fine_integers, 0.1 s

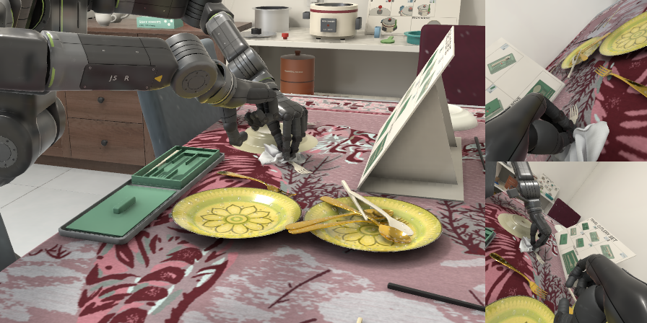R 461 -254 887, 21 27 -94, 58 74 34, 9, tips 18 30 106, 18 64 108, 7 44 74, -10 41 66, -22 39 60. L 532 7 774, 17 -21 -96, -63 73 -27, 0, tips 16 -42 125, 25 -51 126, 5 -41 123, -10 -43 56, -22 -42 51. Base. Camera 479 -1302 1197, -3 95 -32, 100 3 -1
46069,-25416,88738,9677,28265,5027,852,1778,3022,10628,1788,6380,10818,669,4366,7395,-1024,4053,6634,-2164,3913,5956,53242,703,77442,-10468,28394,-3938,0,1626,-4246,12489,2511,-5133,12601,550,-4128,12278,-997,-4306,5585,-2172,-4187,5119,0,0,0

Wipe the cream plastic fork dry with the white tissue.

46084,-25424,88725,9678,28266,5021,824,1809,3013,10549,1787,6378,10812,668,4373,7343,-1025,4051,6646,-2135,3916,5961,53603,137,78431,-10475,28369,-3971,0,1625,-5138,12185,2228,-4409,12391,600,-4292,12341,-1007,-4316,5563,-2193,-4182,5160,0,-9,1
